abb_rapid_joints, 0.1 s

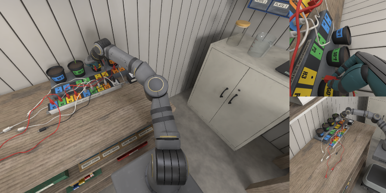R joints -149 -67 -95 54 -67 52 -45, 703 53 116, 43 -24 -87, 52 85 3, 2, tips 14 28 105, 14 46 106, 6 38 53. Torso joints 481. Base. Head -30 49. Camera 8 119 571, 57 -34 -75, -51 -86 0
MoveAbsJ [-149.3,-67.4,-94.8,54.0,-66.8,52.2,-44.8], vmax, fine, tool0;
g_MoveTo 1.7;
Set_thumb [14.0,27.6,104.7];
Set_index [13.5,46.1,105.7];
Set_middle [5.6,37.7,52.6];
Set_torso [481.0];
Set_base [0.0,0.0,0.0];
Set_head [-30.5,48.7];

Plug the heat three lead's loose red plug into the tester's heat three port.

MoveAbsJ [-150.4,-70.0,-97.2,54.1,-69.2,48.6,-47.0], vmax, fine, tool0;
g_MoveTo 0.0;
Set_thumb [16.2,48.6,96.7];
Set_index [17.6,25.7,95.8];
Set_middle [5.5,37.7,52.5];
Set_base [0.0,-0.1,0.0];
